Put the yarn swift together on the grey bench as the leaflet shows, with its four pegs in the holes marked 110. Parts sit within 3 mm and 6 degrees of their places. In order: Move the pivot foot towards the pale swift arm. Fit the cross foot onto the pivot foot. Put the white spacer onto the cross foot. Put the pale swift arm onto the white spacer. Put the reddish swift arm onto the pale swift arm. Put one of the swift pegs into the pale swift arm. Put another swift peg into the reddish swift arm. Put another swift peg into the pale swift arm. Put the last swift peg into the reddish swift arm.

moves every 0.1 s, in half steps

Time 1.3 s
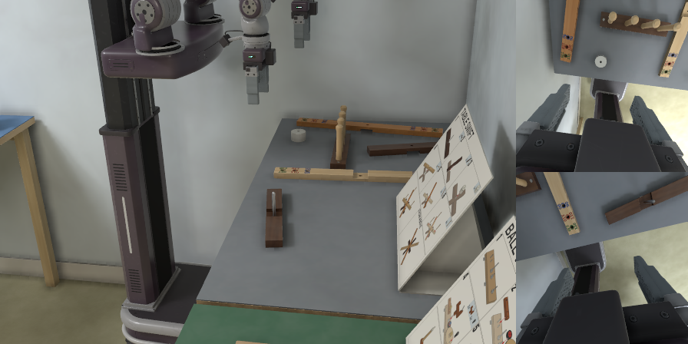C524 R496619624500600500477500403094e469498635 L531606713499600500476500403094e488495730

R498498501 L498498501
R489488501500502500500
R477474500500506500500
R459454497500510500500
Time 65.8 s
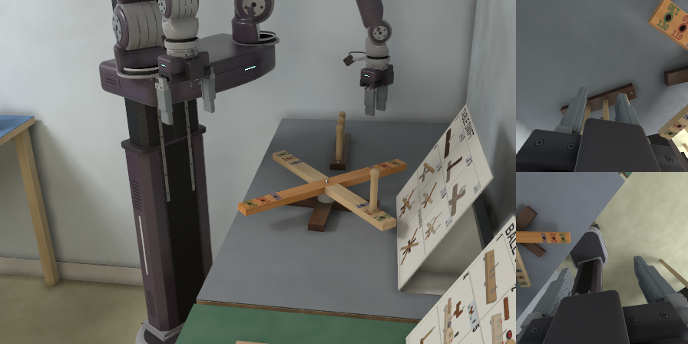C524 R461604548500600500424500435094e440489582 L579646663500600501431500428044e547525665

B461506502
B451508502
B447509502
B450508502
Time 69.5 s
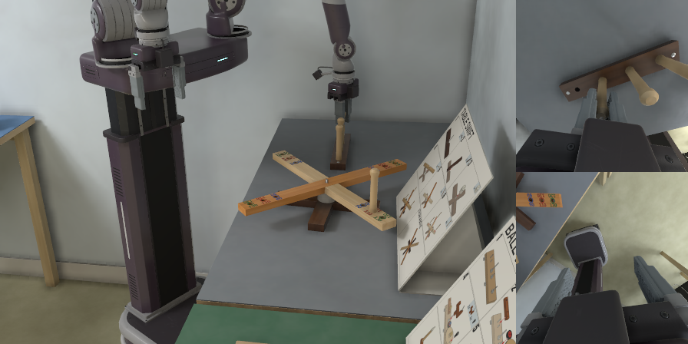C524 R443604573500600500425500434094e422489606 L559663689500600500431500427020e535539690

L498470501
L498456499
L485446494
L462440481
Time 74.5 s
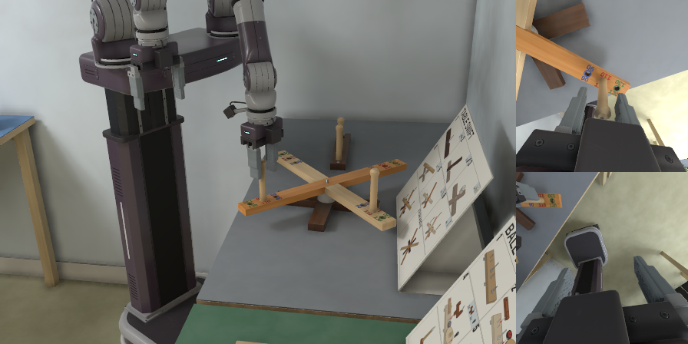C524 R442604573500600500425500434094e422489606 L499651575500600501431500427044e490544623

hold
L499492504
L499460504
L502428509
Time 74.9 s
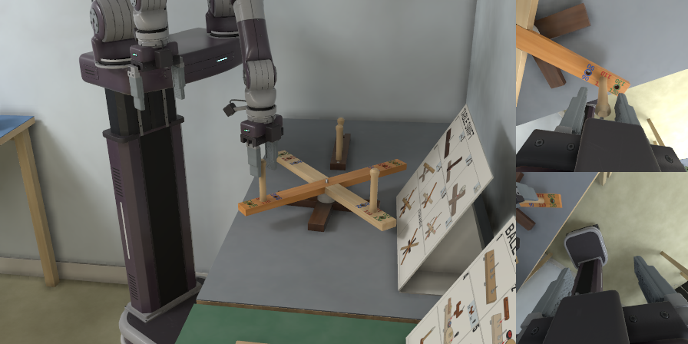C524 R442604573500600500425500434094e422489606 L499648575500600500431500427044e489542624

L519424537
L539440567
L556460595e529440560
L565480614e535450566
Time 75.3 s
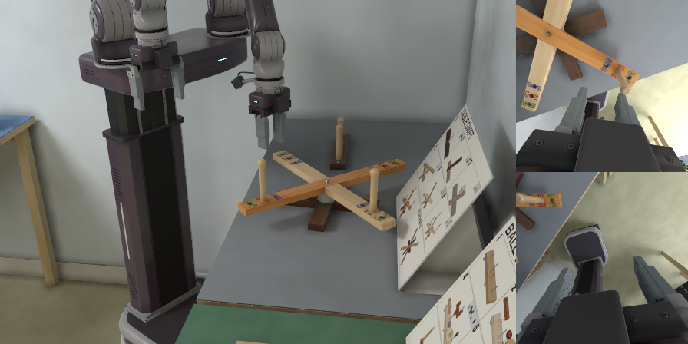C524 R442604573500600500425500434094e422489606 L505636586500600499431500427044e493528634

L571494624e538460565
L571500624e540468563
L573506625
L571510624
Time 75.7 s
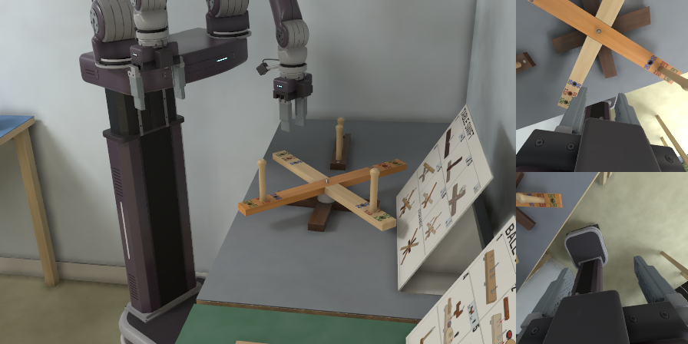C524 R442604573500600500425500434094e422489606 L518635608499600499431499427044e501521647

L571514624
L571518624
L571518624
L569518623
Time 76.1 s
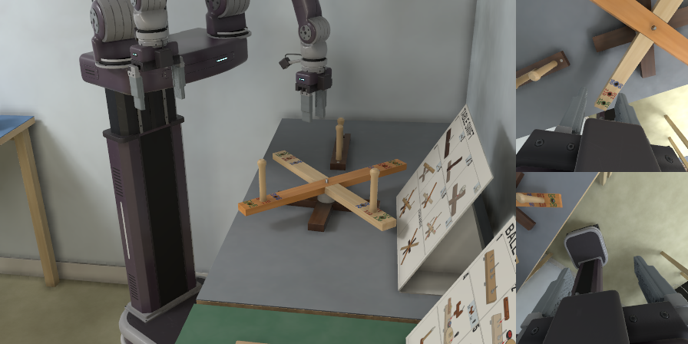C524 R442604573500600500425500434094e422489606 L535639636499600499431499427044e511519660

L569520623
L569522623
L568522621
L565522616503500497500
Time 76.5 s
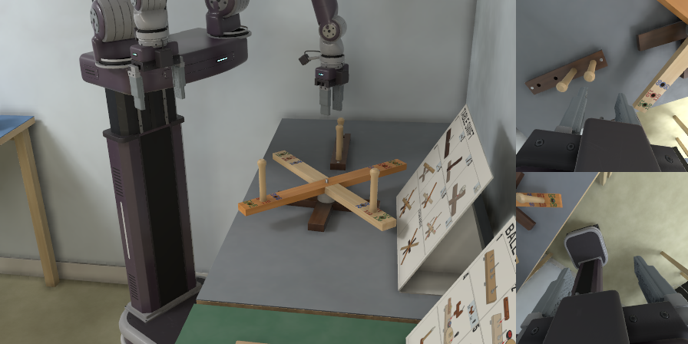C524 R443604573500600500425500434094e422489606 L547643658499600499431498427044e522522673

L550524593
L534524564
L518516532
L505504512
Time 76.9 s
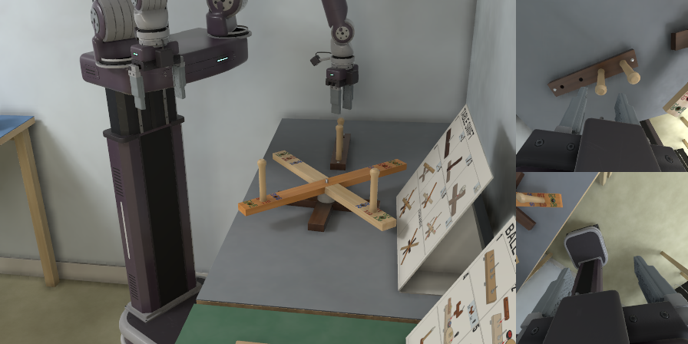C524 R443604573500600500425500434094e422489606 L557648675499600499431499427044e528527681

hold
hold
hold
hold
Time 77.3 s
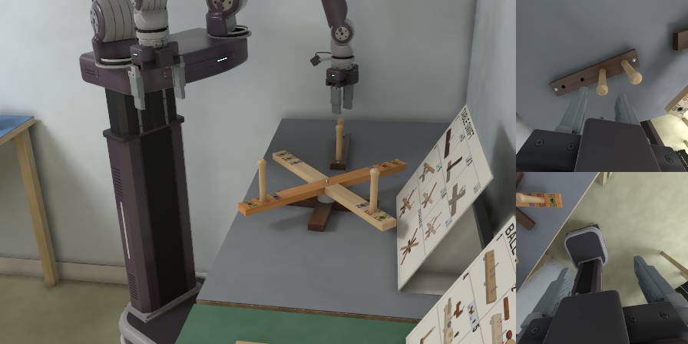C524 R443604573500600500425500434094e422489606 L557648675500600500431500427044e528527681

L498514501
L497528503
L497536503
L498534501
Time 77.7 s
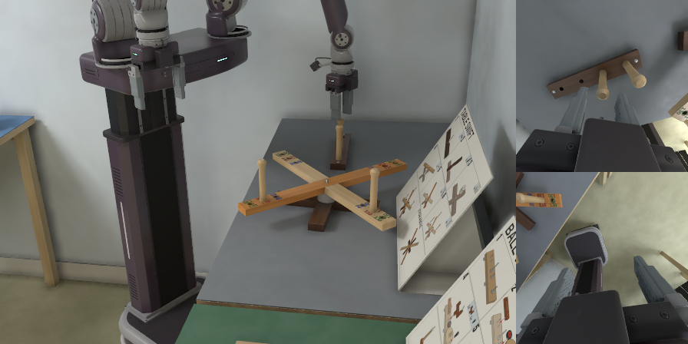C524 R443604573500600500425500434094e422489606 L556653675500600500431500427044e530531681

L498534499
L500534500
L498532501
L498528501
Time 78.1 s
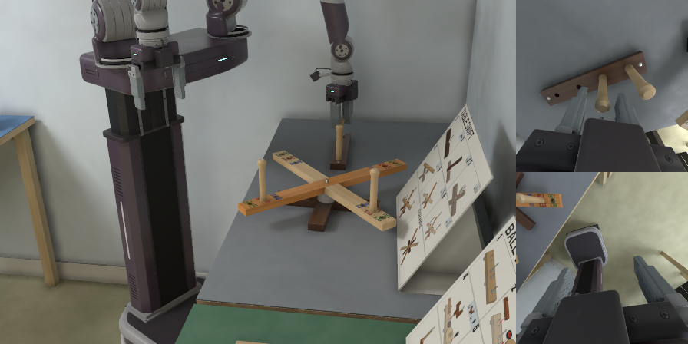C524 R443604573500600500425500434094e422489606 L556660675500600500431500427044e533537680

L498516501
hold
hold
L498498499
hold
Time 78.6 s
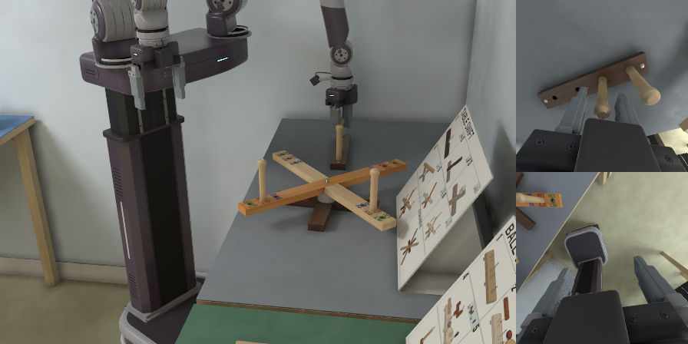C524 R443604573500600500425500434094e422489606 L556663675500600500431500427044e534539680

L498498499500500500460
L498498501500500500460
L498498501500500500473
hold
L499492502
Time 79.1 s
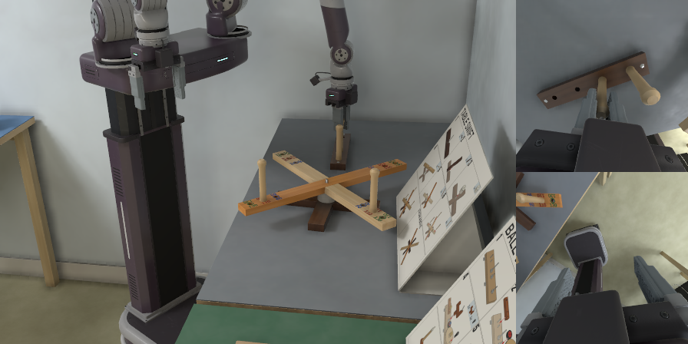C524 R443604573500600500425500434094e422489606 L556663675500600500431500427020e534539680

L499484502
L498470499
L496458499
L487448496
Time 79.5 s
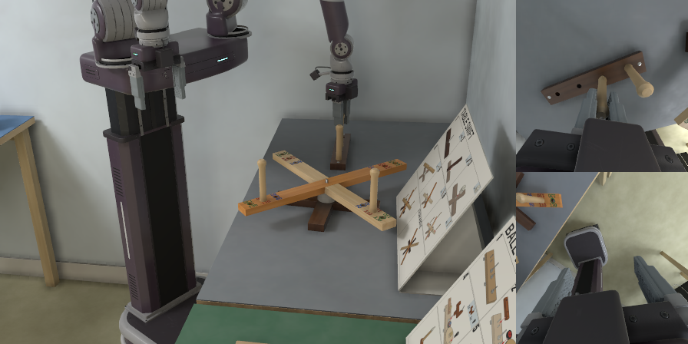C524 R443604573500600500425500434094e422489606 L556657675500600500431500427020e532534680

L468446487
L442450469e451452482
L419456448e436456469
L410462429e433460458
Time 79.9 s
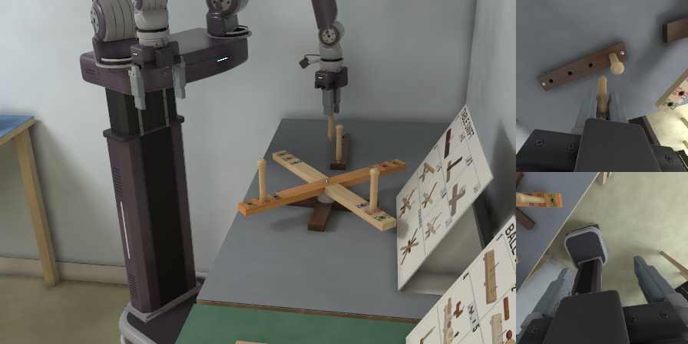C524 R443604573500600500425500434094e422489606 L546647669501600501431501427020e522524677

Re501498498 L410466414e439466450
L418472408
L422476407
L432482416
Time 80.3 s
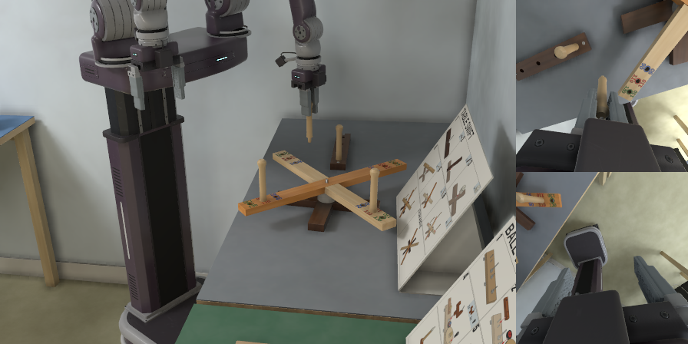C524 R442604573500600500425500434094e422489606 L529641651501600501432502427020e509518666

L448492435
L466502459
L485508481
L497508497
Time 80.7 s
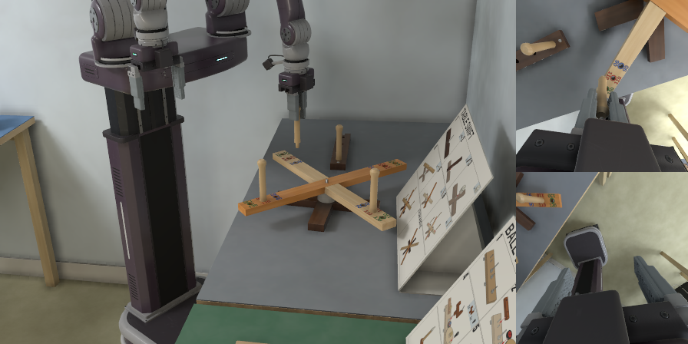C524 R442604573500600500425500434094e422489606 L522640641500600501431501427020e505518660

hold
hold
L498498501
hold
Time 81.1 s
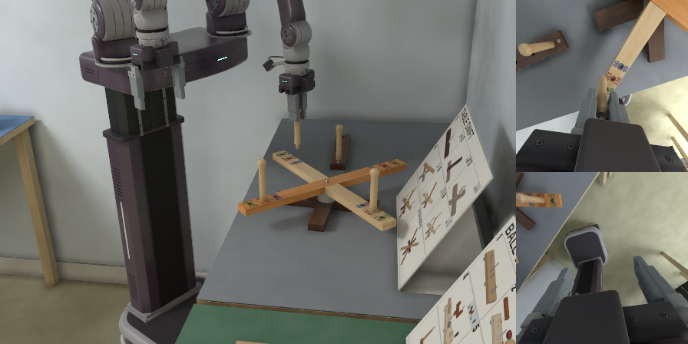C524 R442604573500600500425500434094e422489606 L522641641500600500431500427020e505518660

hold
hold
L491502495500500500509
L480504490
L473506486
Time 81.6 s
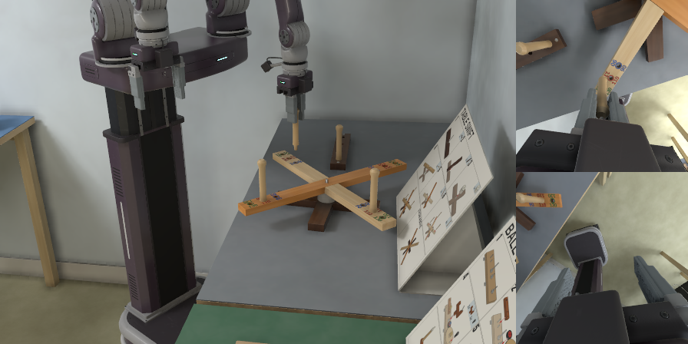C524 R443604573500600500425500434094e422489606 L520642640500600501431501427020e504519659

L473508486
L482508489
L490510493
L496510499
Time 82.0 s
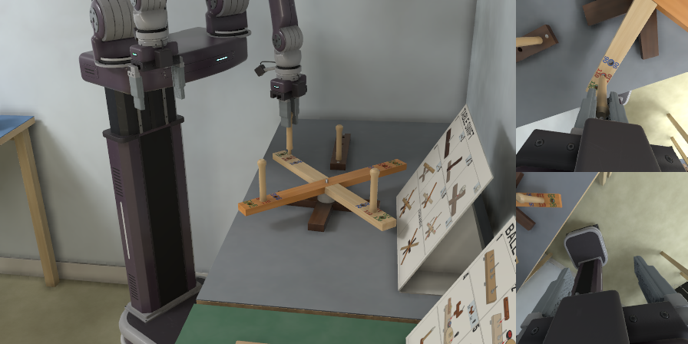C524 R442604573500600500425500434094e422489606 L517644638500600501431501427020e503520656

L498512501
L499514502
L499516502
L499516502498500499500
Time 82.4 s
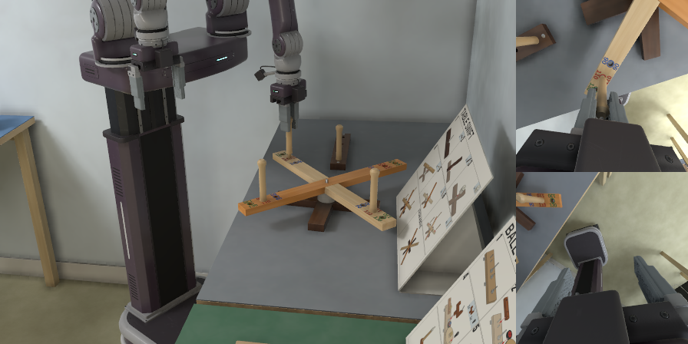C524 R442604573500600500425500434094e422489606 L516647637500600501431500427020e504523654

L499518502
L499516502
L500510500
hold
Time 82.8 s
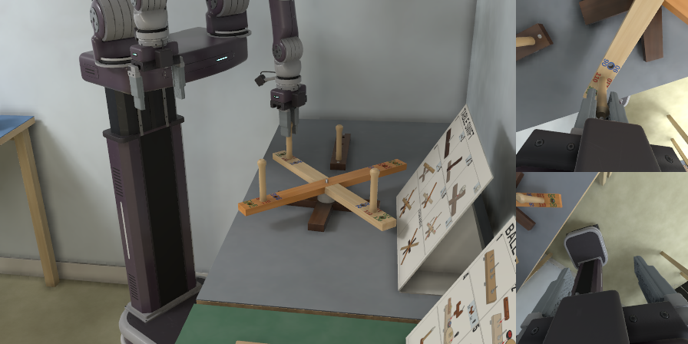C524 R442604573500600500425500434094e422489606 L516651637500600500431500427020e505526653

hold
hold
L499498502500500500524
hold
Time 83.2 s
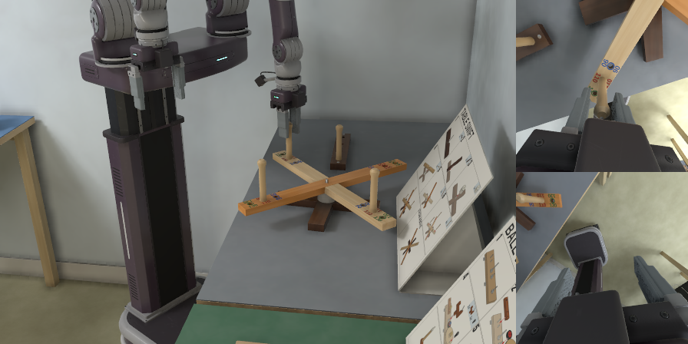C524 R442604573500600500425500434094e422489606 L516651637500600500431500427044e505526653

hold
L498500501
L498480501
L499442502
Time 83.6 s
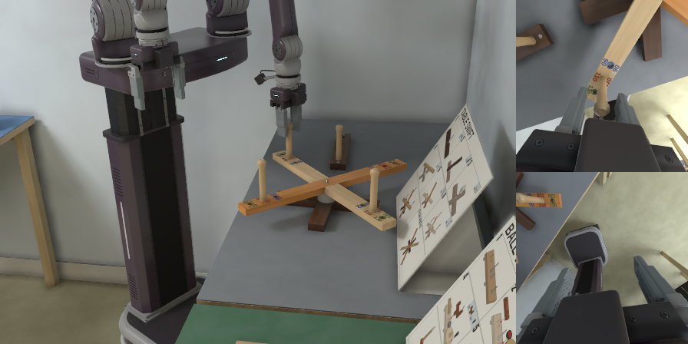C524 R443604573500600500425500434094e422489606 L516648637500600500431500427044e504525654

L515424515
L542434537
L575462557
L605494571
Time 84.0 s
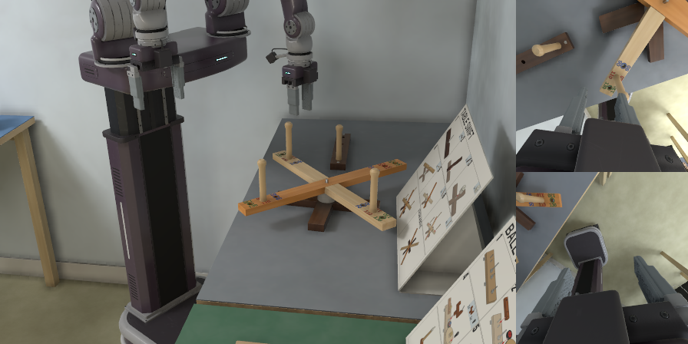C524 R442604573500600500425500434094e422489606 L525636643500600499431499427044e505515663

L618522575
L622538570
L604544559
L575544544
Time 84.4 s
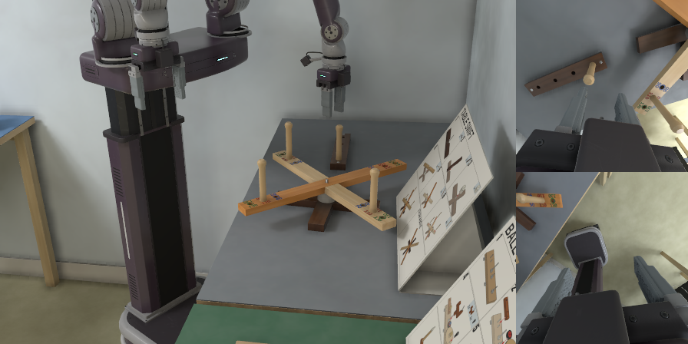C524 R443604573500600500425500434094e422488606 L550645658498600499431498427044e522522671

L542532527
L515516513
hold
hold
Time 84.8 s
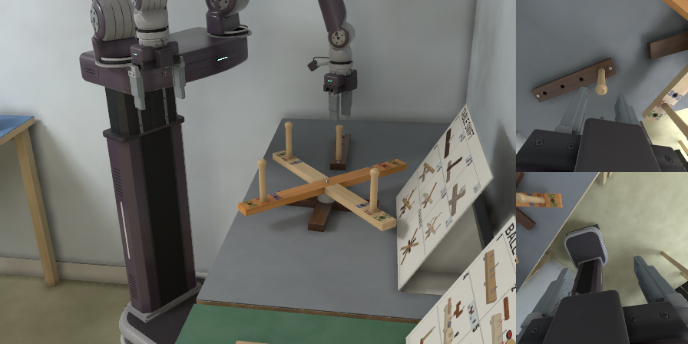C524 R443604573500600500425500434094e422488606 L553648660499600500431499427044e526527672

hold
L499514504
L499528504
L497536503
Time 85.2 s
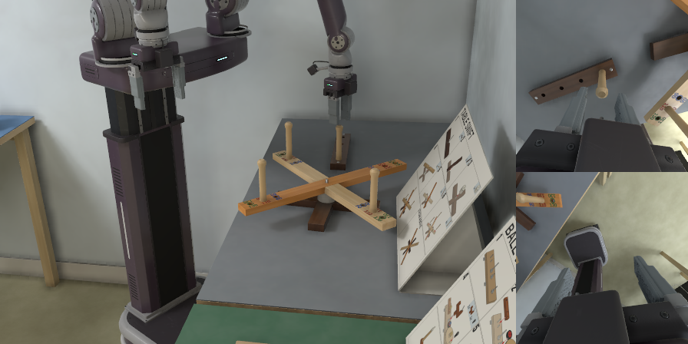C524 R443604573500600500425500434094e422489606 L553652661500600500431500427044e527529671

L498536501
L499534502
L499532502
L498532501
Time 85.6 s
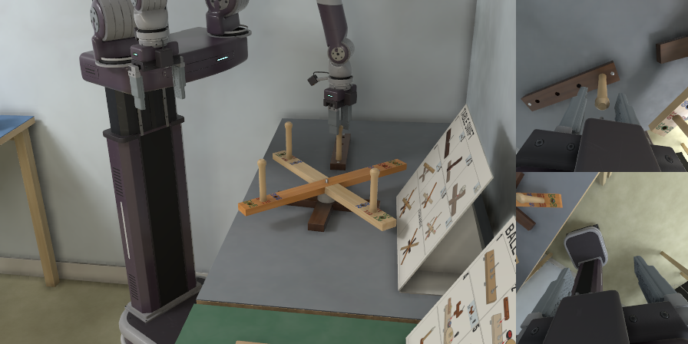C524 R443604573500600500425500434094e422488606 L553659661499600500431500427044e530535670

L498528499
L498516499
L499504502501500498500
hold
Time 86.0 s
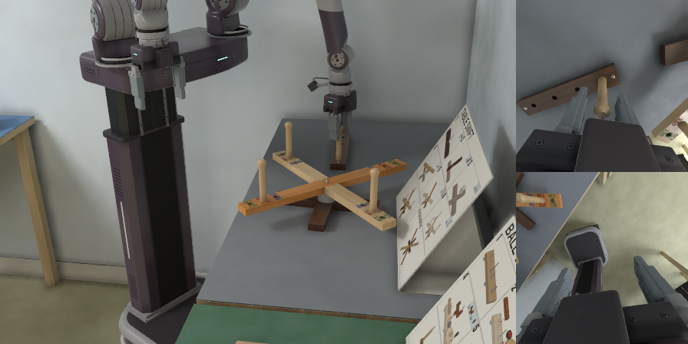C524 R443604573500600500425500434094e422488606 L553663661500600500431500427044e532539670

L498498501
L498498499500500500460
L498498499500500500460
L498498501500500500460
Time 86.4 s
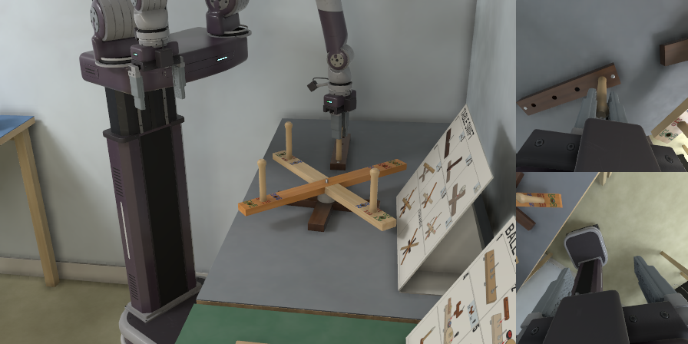C524 R443604573500600500425500434094e422489606 L553663660500600500432500427020e531539669

L498498501500500500480
hold
L499488502
L499478502
L498462501
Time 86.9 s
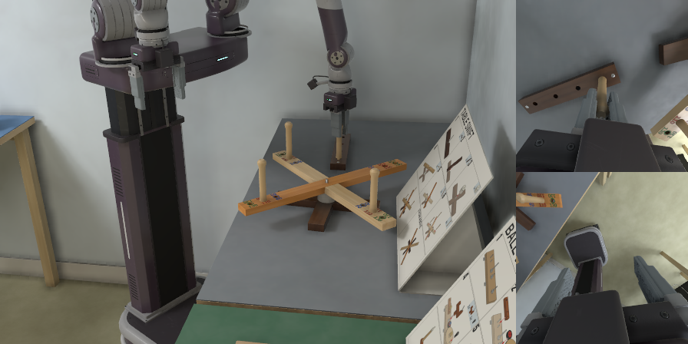C524 R443604573500600500425500434094e422489606 L553661661500600500432500427020e531537670

L499452498
L510444480
L524444459
L542448431
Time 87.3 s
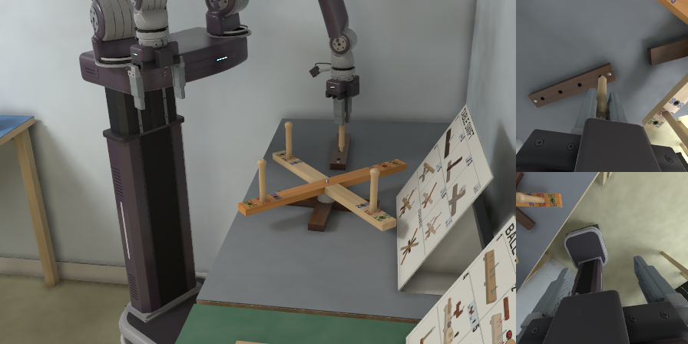C524 R442604573500600500425500434094e422489606 L555651658500600500432500427020e528529669

L557454410
L562458399
L559464402
L548476420
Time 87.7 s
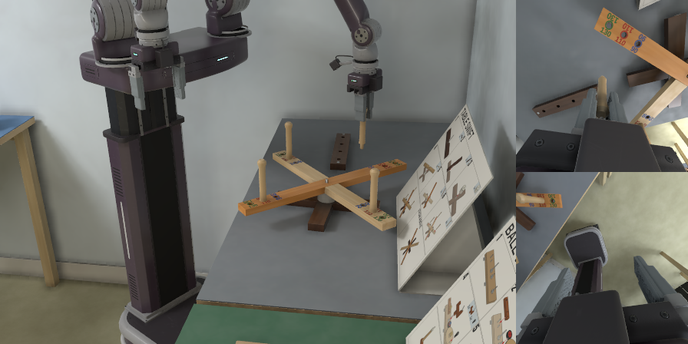C524 R443604573500600500425500434094e422488606 L569642637500600501432501427020e530531660

L535488443
L518500472
L505506491
hold
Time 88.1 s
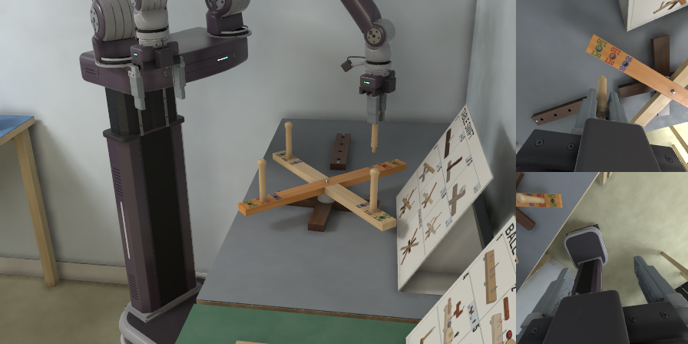C524 R443604573500600500425500434094e422488606 L574641629500600501432500427020e532535656

hold
hold
hold
L508502486500500500509
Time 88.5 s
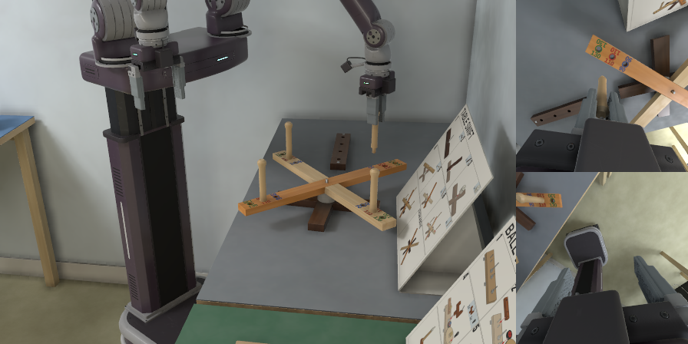C524 R443604573500600500425500434094e422488606 L573641629500600500431500427020e531535656

L517504469
L522506458
L522506458
L517508469
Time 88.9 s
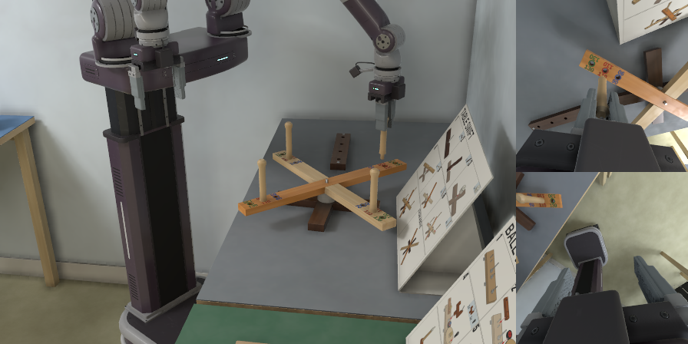C524 R443604573500600500425500434094e422488606 L578643620500600501431500427020e534541652

L509508484
L502508494
L501508498
L500512500
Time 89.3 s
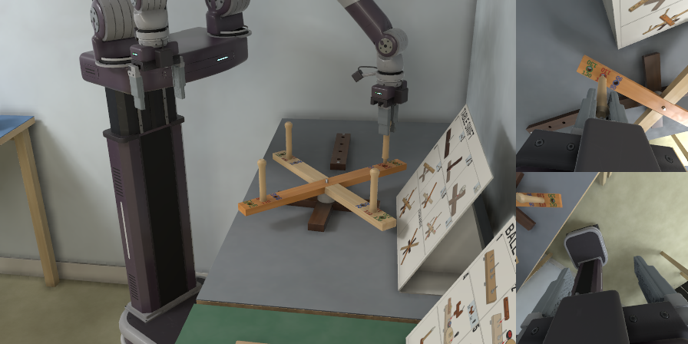C524 R442604573500600500425500434094e422488606 L579645619500600501431500427020e535544651

L499516502
L499518502
L498518501
L498516501
